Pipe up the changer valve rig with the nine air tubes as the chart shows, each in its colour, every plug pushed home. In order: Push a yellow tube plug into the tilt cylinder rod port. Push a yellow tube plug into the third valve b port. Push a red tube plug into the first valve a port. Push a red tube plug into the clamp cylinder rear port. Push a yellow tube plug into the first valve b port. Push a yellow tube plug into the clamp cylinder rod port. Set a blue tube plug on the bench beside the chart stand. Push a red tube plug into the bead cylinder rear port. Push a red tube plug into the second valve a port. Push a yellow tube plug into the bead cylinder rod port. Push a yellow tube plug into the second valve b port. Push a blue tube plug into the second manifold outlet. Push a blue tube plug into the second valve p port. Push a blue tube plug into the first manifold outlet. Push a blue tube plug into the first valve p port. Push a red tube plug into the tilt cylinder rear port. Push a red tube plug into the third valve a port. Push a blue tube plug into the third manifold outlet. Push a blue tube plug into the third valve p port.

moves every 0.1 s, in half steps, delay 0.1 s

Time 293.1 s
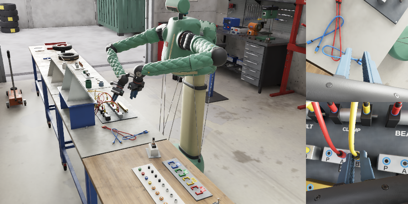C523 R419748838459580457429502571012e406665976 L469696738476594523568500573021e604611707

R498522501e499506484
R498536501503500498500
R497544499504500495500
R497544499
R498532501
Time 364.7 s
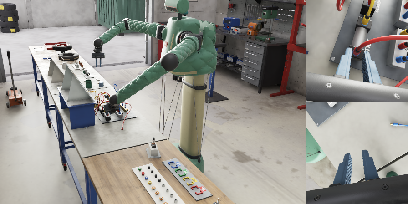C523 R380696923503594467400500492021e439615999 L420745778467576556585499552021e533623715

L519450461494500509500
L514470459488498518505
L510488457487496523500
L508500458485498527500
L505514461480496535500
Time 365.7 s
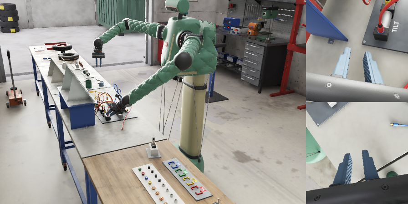C523 R380696923502594467400500492021e439615999 L423739758430564531570552549026e550618709

L507488457454480528500e454468514
L514486452452478518500e472486509
L521490449448476506500e480502506
L533502452447474497500e483510504
L536502457449474486500e470502508
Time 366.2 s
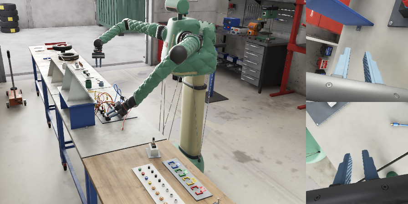C523 R380697923503594467400500492021e439615999 L425736747415553495549582530026e545611711

Re488506489 L541516465453476476500e460508512
L544516475456480467500e458506513
L548522485460482462500e451508516
Re487498487 L548520492465484456500e455512516
L549522498469486454500e453520517
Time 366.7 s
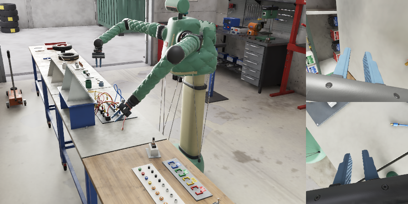C523 R380696923502594467400500492021e438615999 L435740739432560457564577507026e539611713

L549526505473490449500e460532515
L545518513474492447500e455534516
Re488498489 L542522523479492447500e453544520
L533516528479494447500e450550522
L526516535480494446500e446562527
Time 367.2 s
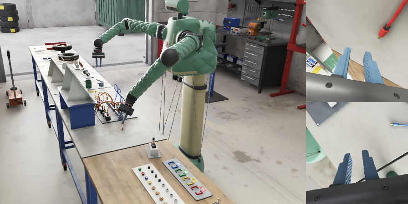C523 R380695923502594467400500492021e438614999 L446745741467569436591542498026e530617716

L515506540481494447500e439558531
L508506540484496458500e445564532
L502504532487498470500e460560527
L501496516492498484500e475532517
L502498503
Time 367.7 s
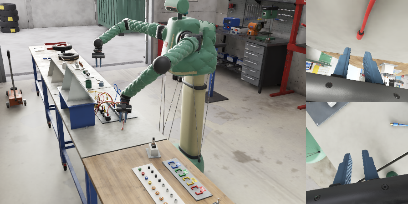C523 R379696923503594467400500492021e438615999 L450748751498565424600501498026e519632722

hold
hold
hold
hold
L502500499
L502500499
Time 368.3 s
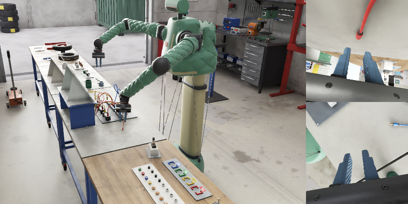C523 R380696923502594467400500492021e439615999 L450748751499564423600500499026e518632722

hold
hold
L503514486500500500496
L503532476e510540501
L504542473e519558499
L504540478
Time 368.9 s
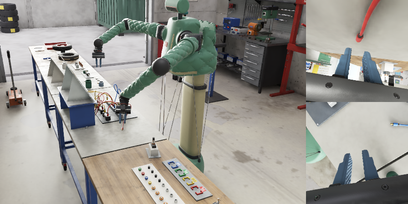C523 R380696923502594467400500492021e439615999 L450752749499564423600500499022e519635722

L500534483
L502526492
L502512496
hold
hold
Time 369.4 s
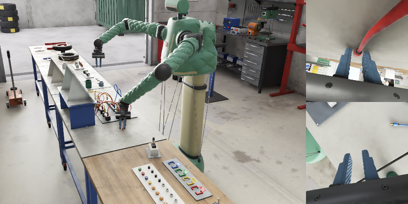C523 R380696923503594467400500492021e439615999 L450760745499564423600499499022e522642722

L502498499500500500478
hold
hold
hold
hold
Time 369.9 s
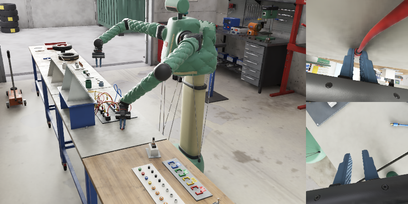C523 R380696923503594467400500492021e439615999 L449760745499564423600499499012e522642722

hold
L505476497506500501500
L504452492511500502500
L503428486517500503500
L500416483523498502500
L493400476529492500500e555442470
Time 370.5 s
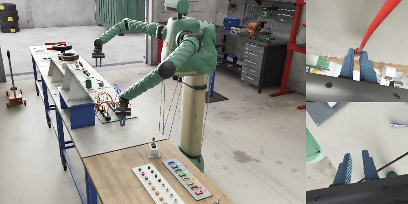C523 R380696923502594467400500492021e439615999 L450748743499572431600501499012e531634716

L484394470534484501500e554440473
L478392467540480502500e550444478
L473390463544478504500
L470386462545476506500
L472386466543474507500
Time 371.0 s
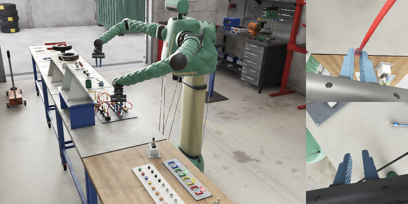C523 R380696923503594467400500492021e439615999 L443720734506592461599501516012e548620710

Re488502489 L474394486540472509500e524474493
L476398511537468511500e511480498
L480412545532462512500e500488500
L482418570531456513500e494492502
L483424586527454515500e494490502
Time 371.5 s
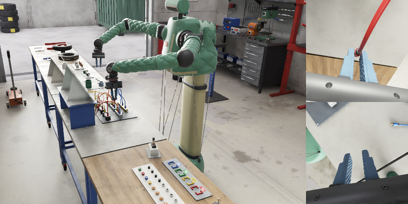C523 R380696923503594467400500492021e439615999 L437698738504599490591501542012e554615708

Re489500491 L484426590526452517500
L484426590525452519500
L482422592525452522500
L482430592522454522500
L481438590517456522500
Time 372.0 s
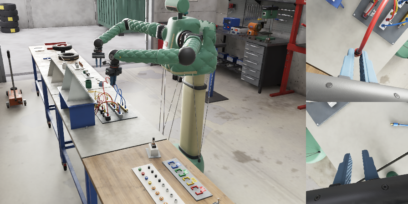C523 R380696923503594467400500492021e439615999 L432678761487599510565501576012e557612708

L479460598513458520500e467496508
L478482607510460518500e452496511
L477502617506462513500e429502516
L478514621504464509500e410508524
Re488492489 L477522627504464509500e398512530
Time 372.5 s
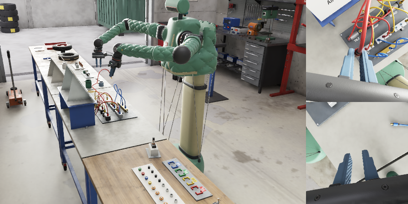C523 R380696923503594467400500492021e439616999 L426673789469594510533501594012e549610710

L479522623504464509500e391516539
Re488494489 L479520620502464511500e384516547
L481522622501464509500e379520553
Re486490486 L478516621501466512500e373518566
L481526622499466510500e372528574
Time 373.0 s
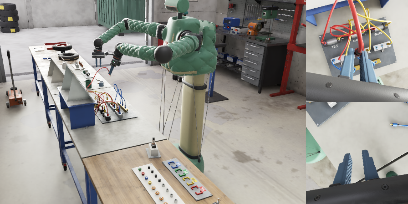C523 R380696923502594467400500492021e438614999 L419678821460591500502500600012e522613720

L480526617499466510500e374534582
L481524614499466510500
L487548595498472511500e398548585
L491570573499478513500e424558570
L498594547499484513500e449568553
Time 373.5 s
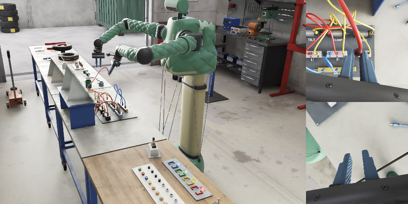C523 R380696924503594467400500492021e438614999 L414689849453587487474501597012e492621740

L503612529497490514500e466578542
L503620522497492514500e475588541
L503624522496494512500e479592541
L502622521496494512500e481588544
L499616520496494512500e484584544
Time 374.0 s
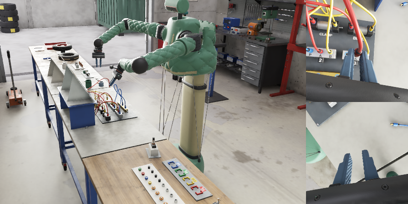C523 R380696923502594467400500492021e438615999 L413722857445581480465500594012e483644753

L495604513495494511500e490574538
L492586506497496507500e493560533
L489564498e497540521
L489544495501500502500
L494520494
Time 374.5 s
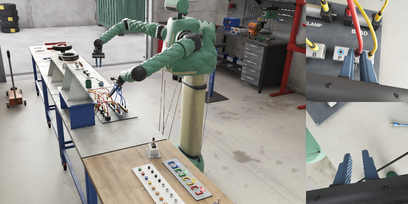C523 R380696923503594467400500492021e438615999 L411742859441577476462500593012e482657759

hold
hold
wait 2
L502496499
L502494499
hold
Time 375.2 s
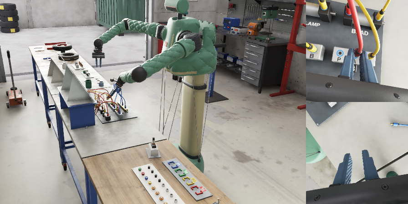C523 R380696923503594467400500492021e438615999 L410744859441577477462499593012e482658760

hold
hold
L503506501499500503500
L503512501
L503512501499498503500
L502506499
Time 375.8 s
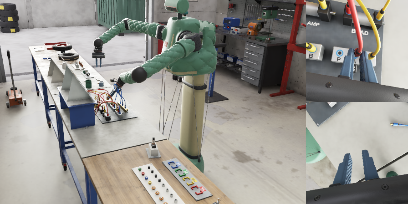C523 R380696923502594467400500492021e438615999 L410745859440577476462499593012e482660760

L503510498
L503514498e496506508
hold
L503504501
hold
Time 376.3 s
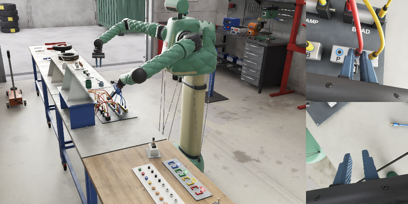C523 R380696923502594467400500492021e438615999 L410748858440576476461499592012e482661761

hold
L503508498
L502520499
L502532499502500496500
L502540499503500493500
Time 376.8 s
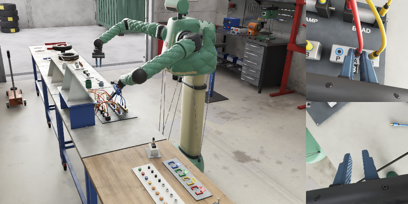C523 R380696923502594467400500492021e438615999 L410750859440576475461499592012e482662761

L502534499e499514510
L502532499
L502518499501502494500
L504502499501502497500
L504496499
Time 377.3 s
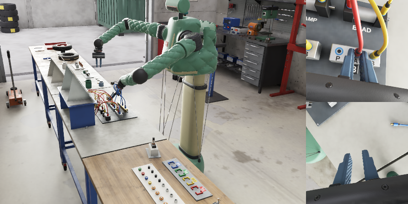C523 R380696923503594467400500492021e438614999 L410751858439576475461499592012e482663762

L504492499
hold
hold
hold
hold
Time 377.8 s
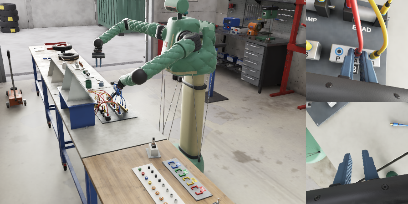C523 R380696923502594467400500492021e438615999 L410751858440577476462499592012e483663761

L503492501500500500510
L503492501500500500509
hold
L504498499
hold
L504496499
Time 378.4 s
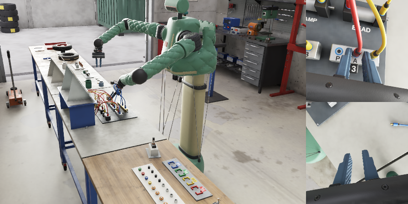C523 R380696923502594467400500492021e438614999 L410750859440577476462499592021e483662761

L507490500e493496507
L514478503e492490503
L523464509e493486500
L534446511e495480496
L541430514e494472494
